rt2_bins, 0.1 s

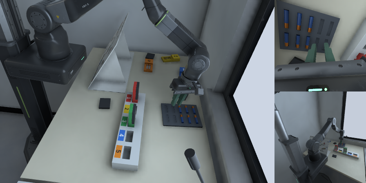R 671 -117 70, -19 -1 -98, -86 -49 17, 20. Base. Camera 593 -806 675, -11 76 -64, 98 19 5

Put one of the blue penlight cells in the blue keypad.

0 133 133 122 127 120 113 208 128 128 128
